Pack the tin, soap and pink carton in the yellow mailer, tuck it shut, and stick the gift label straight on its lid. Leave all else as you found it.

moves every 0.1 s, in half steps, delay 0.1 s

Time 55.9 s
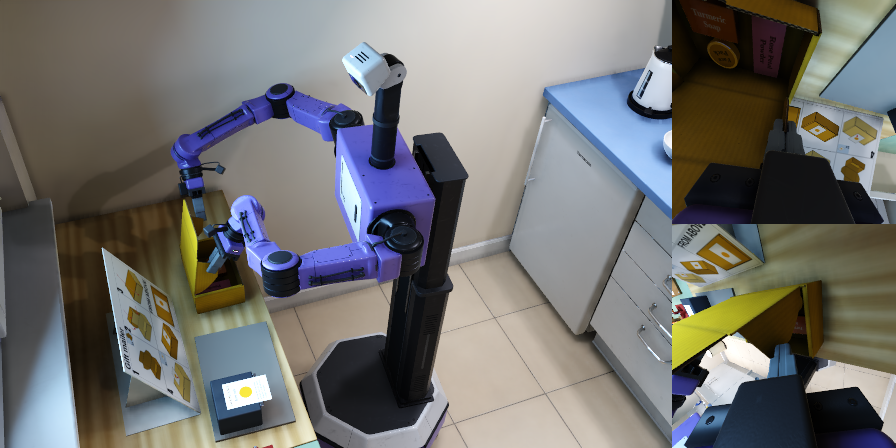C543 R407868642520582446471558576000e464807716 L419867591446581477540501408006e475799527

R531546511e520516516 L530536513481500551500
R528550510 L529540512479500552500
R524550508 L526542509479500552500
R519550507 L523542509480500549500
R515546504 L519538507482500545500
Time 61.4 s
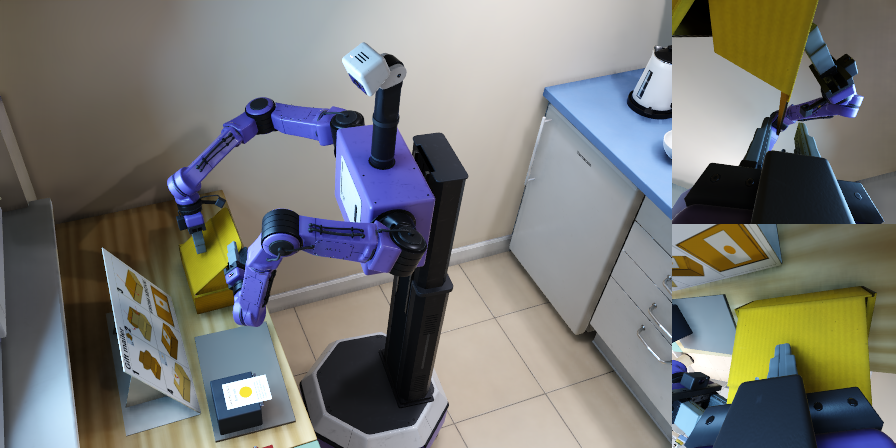C543 R409873614517594470466534588000e450808697 L437855604476488596436427475005e474781542

L497498507
hold
hold
hold
L501504504493498519500
L506512508487500538500
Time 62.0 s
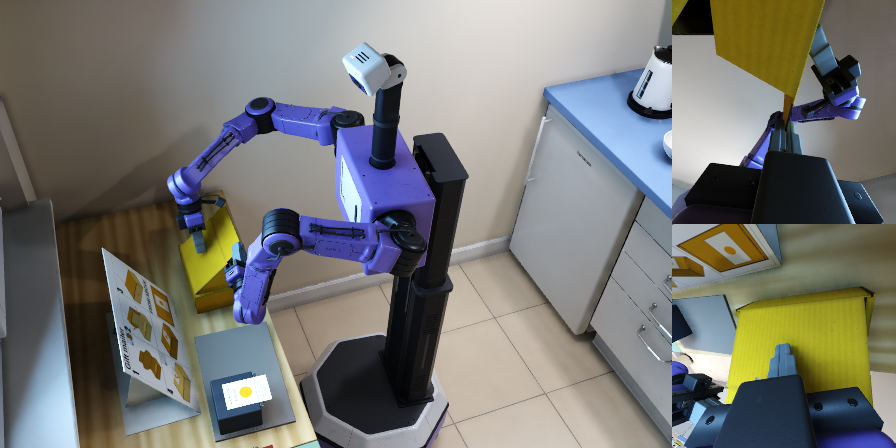C543 R409872614516594470466534588000e450807697 L438855604476488596437427475002e475781542

L510522508478500558500
L511528509473500571500
L510534508469500580500
L507538507467500584500
L502540506465498588500
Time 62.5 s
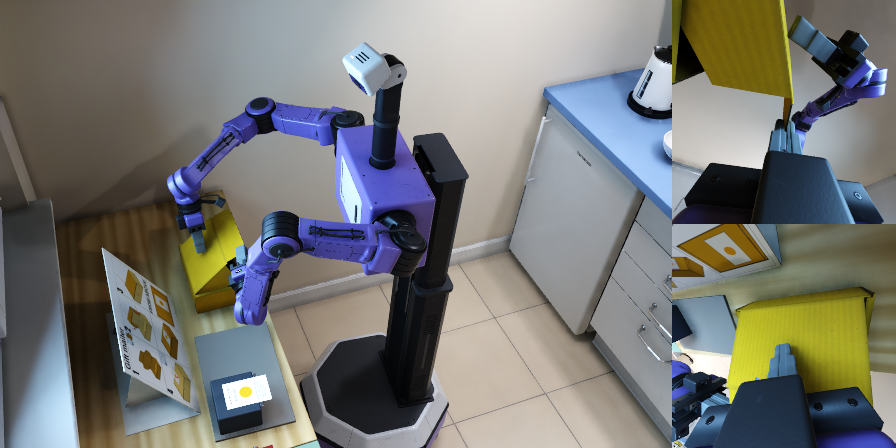C543 R409872614516594470466534588000e450807697 L440859605480494598469406488002e474782541

L498542504464498591500
L492542503464498591500
L487540499464498591500
L482538498465498588500
L478534496465498585500
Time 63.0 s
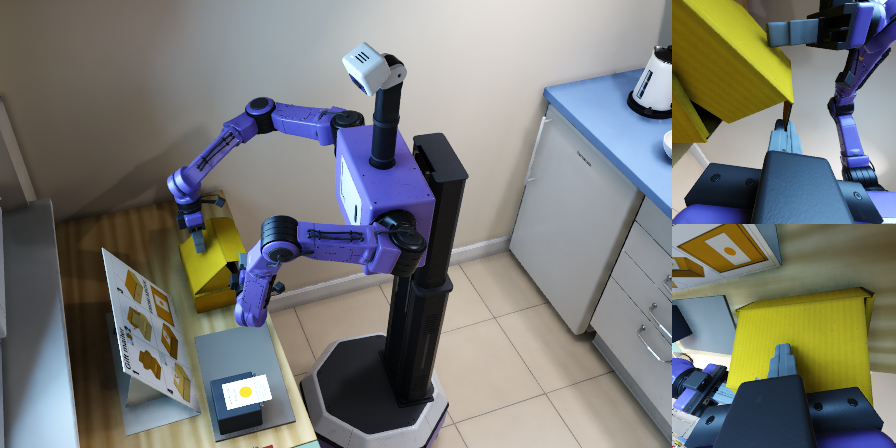C543 R409872614516594470466534588000e450807697 L440868605480506598531406512002e474785540

L477530494469498580500
L477526494472498574500
L478520496476498562500
L481514496480498549500
L486506497488498532500
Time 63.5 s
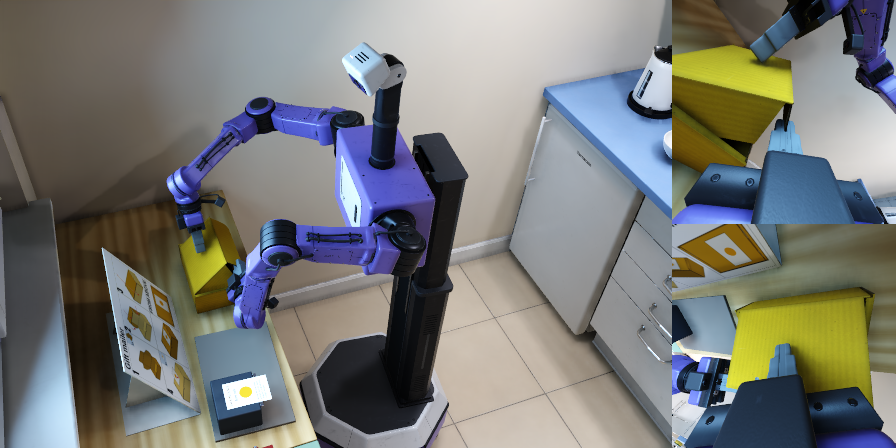C543 R409872614516594470466534588000e450807697 L437874604476513596567430526002e474787539

L490500499494498516500
L499492503503498493500
R503502498500496500517 L506486506511498473500
R506480498501476502500 L513478508519500453500
R507456500501452504532 L516474509525500440500
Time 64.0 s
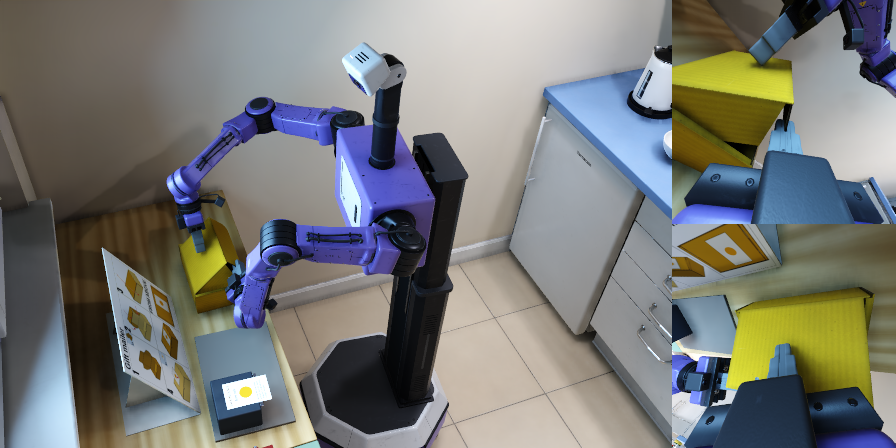C543 R409871614517594470464534587016e450807696 L437873605476513596564428526002e474786540

R511444505502432506500 L515470504528498433500
R513440498500422507513e488486474 L515472504526500435500
R520452494500418507500 L511476502521500445500
R527466490500416507512 L508482502515500461500
R531478489500416507500 L506490501509500477500
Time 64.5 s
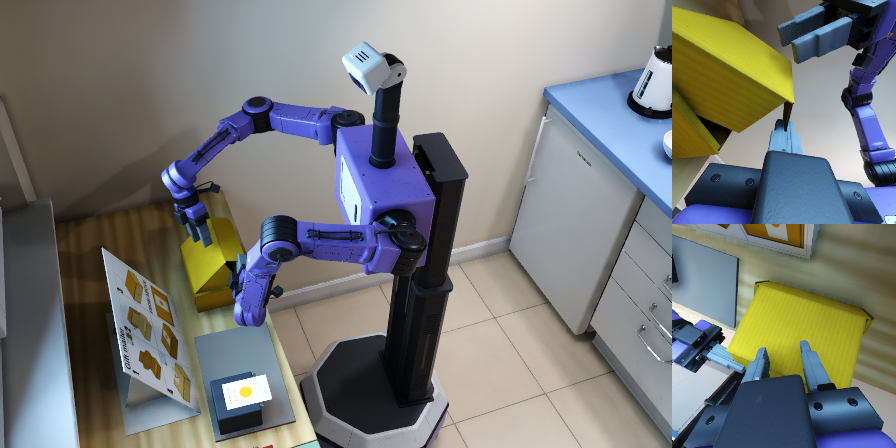C543 R412862614525595481425531559057e448804692 L440868606479506598531406512002e474784541

R534484487500416507513
R534490487501418509500e489504469
R535492484501418509512
R535496484503418508500
R535496484503416508512
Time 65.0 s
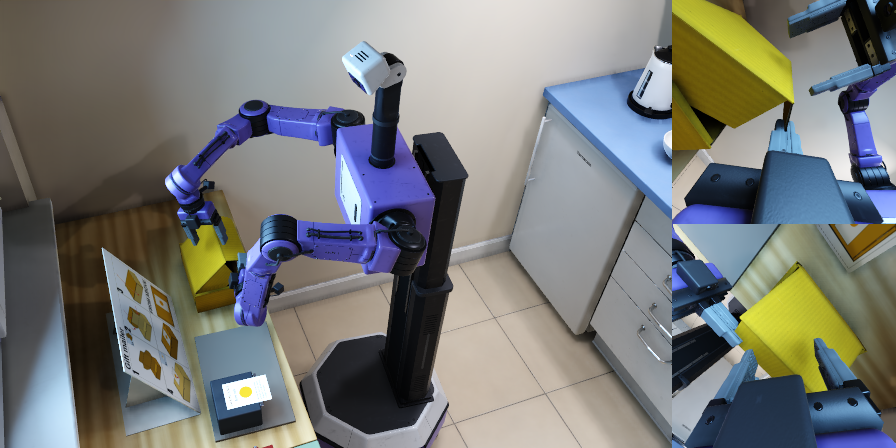C543 R419860611526597496404526510082e446804686 L440867606480505598527404510002e474784541

R535496484503416508500e492506469
R533496485500420507500
R524496489499442506500
hold
R506500498501486502500
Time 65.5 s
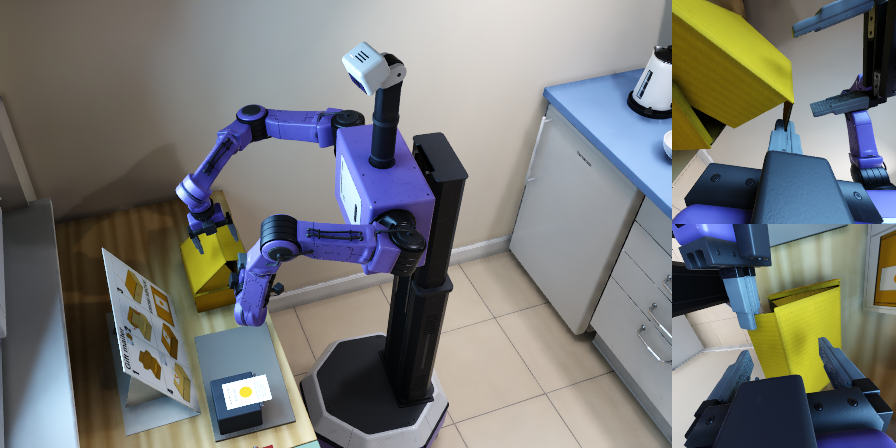C543 R424859608520598507409522465094e445805682 L440867606480505598527404510002e474784541

hold
R502500499
hold
R500504500500502500495
R502522503
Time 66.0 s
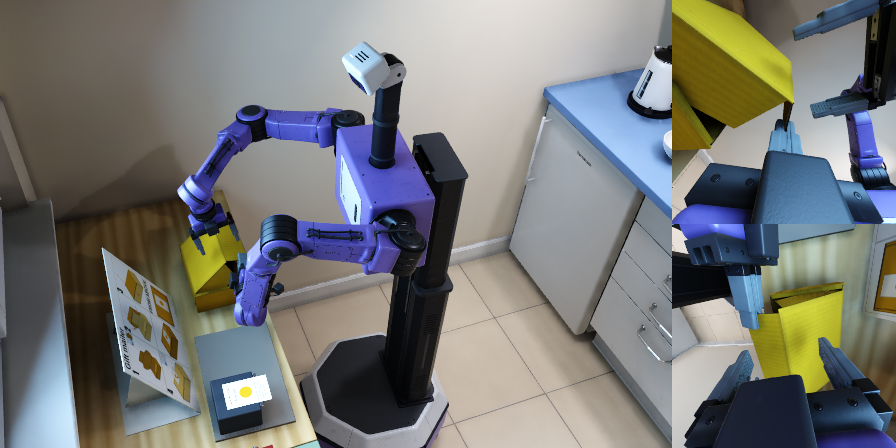C543 R424859608520598508409521464090e445804682 L440867606480505598527404510002e474784541

R504542509501504497493
R507552510501504497500
R507552507e505532504 L499500498500500500514
R508536504
hold
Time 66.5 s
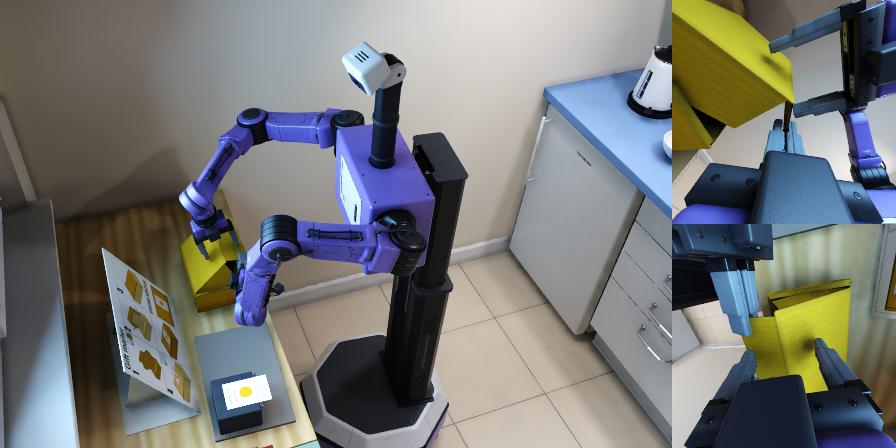C543 R425867610521597508409523466083e445809683 L440867606480505598527404510016e474784541

R503508501 L500500500
L502500499
L503500493
L503500479499500498500
L501500444496498498500
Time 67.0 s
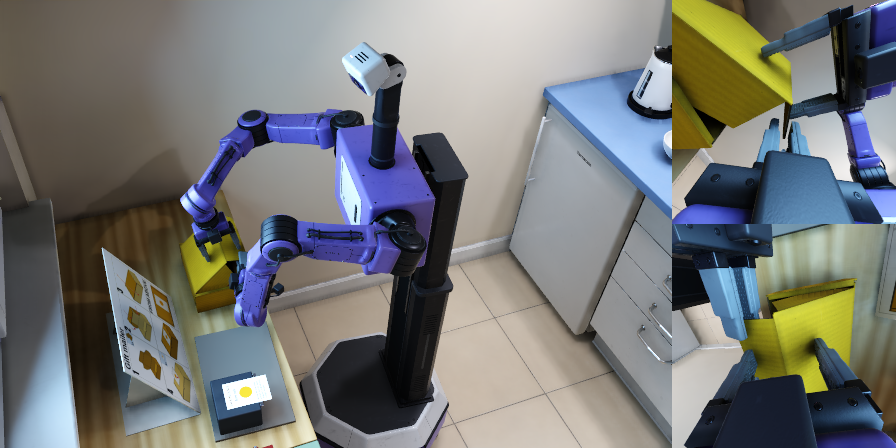C543 R426868610521597508409523466083e446810683 L440867605479505598527404510016e474784541

L493502406491494494494
L461508387481484486500
L428516384470476477497e509462496
L398526393461470471500e508462526
L380532407455466468495e505470533
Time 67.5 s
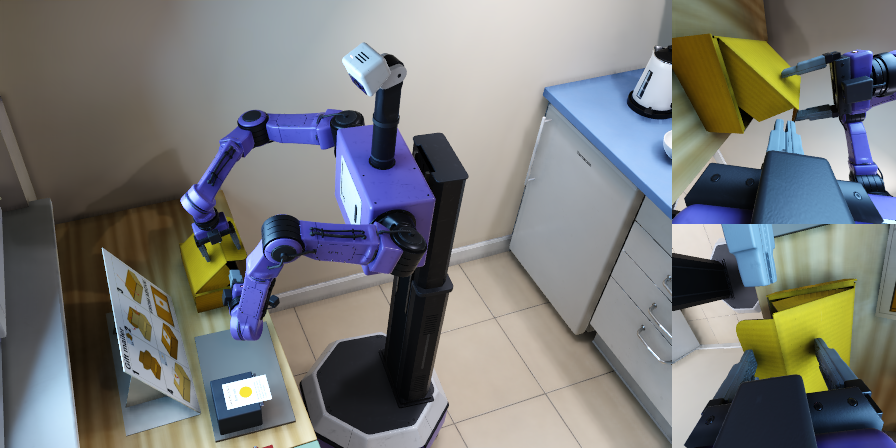C543 R426868610521597508409523466083e446810683 L432869585471521594515404526004e475779537

L367544430452464467500e502486528
L361552458453464466500e498504518
L367564495458466470500e491530516
L377572529465470476500e486552519
L399578565472476483500e484570527
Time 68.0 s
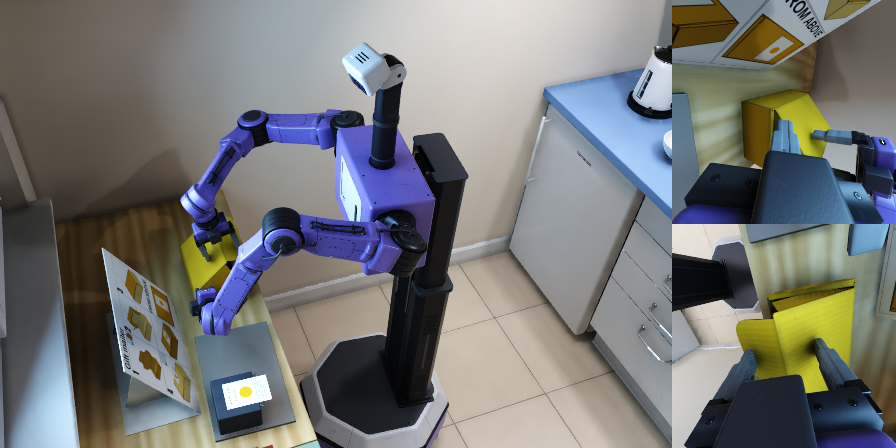C543 R426868610521597508409523466083e446810683 L407880578461552576487415552000e475781541

L423578587481484489500e487582523
L453566589488488493500e489574524
R500502500499500503491 L477550573493492497500e495554518
R497504499496500512500 L492530549e499530513
R496508498493500522494 Le499516506
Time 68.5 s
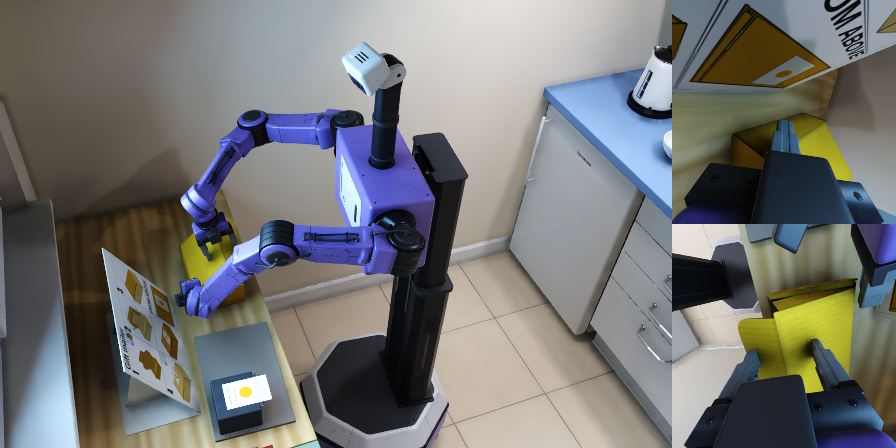C543 R426868610521598508409522466074e446810683 L397892592459561568479421558000e473793545

R496512498488500529500
R493514497486500533494
R493514497487500535500 L502502506
R491512497487500535494
R492516498487500538500e520522537
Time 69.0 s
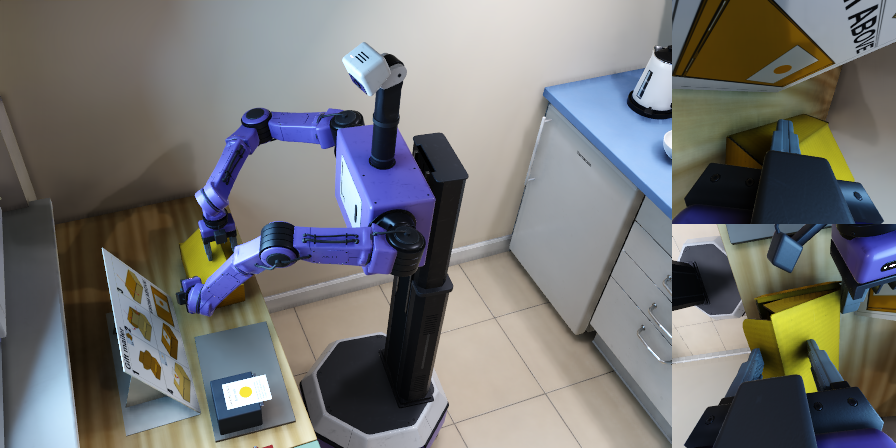C543 R425870609502600501406502465058e448812689 L397893594459561567479422558000e473795546

R494518499484500542495
R496520501484500542500
R497522499484500542500
R500522500487500538500
R503524501486500533500
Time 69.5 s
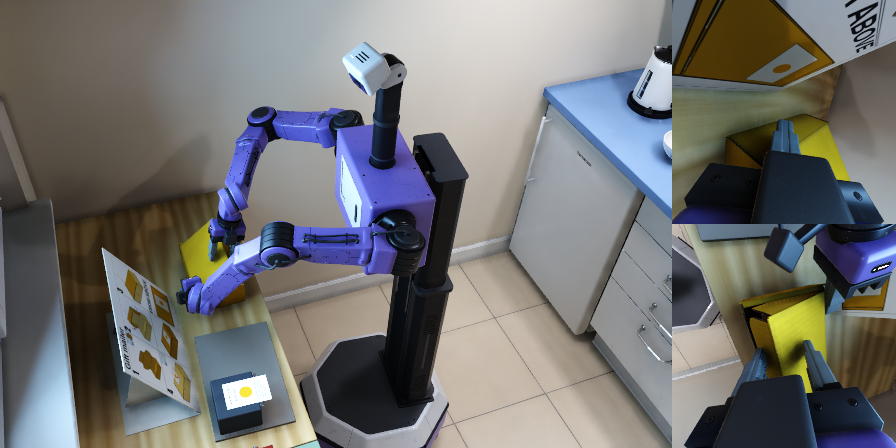C543 R424874609476597491410474466053e452815696 L397893594459561567479422558000e473795546

R507526503487500530500e524526529
R508528504488500529503e525528527
R511532505491500526500
R511530505493500522500
R516526509497500507500
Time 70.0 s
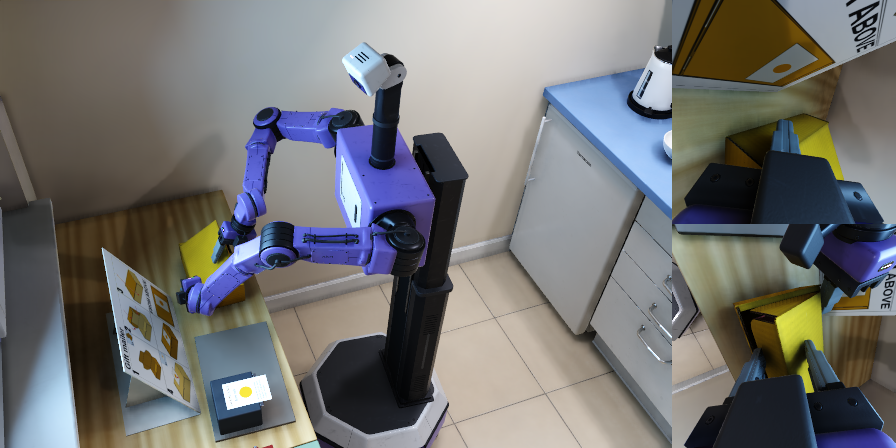C543 R426879610457589484417454469057e457820702 L397893594459561567479422558000e473795546

R521522513503500491503
R522520514510500472500
R521522513515500461500
R518528509518500452500e481498472
R514526507518500452500
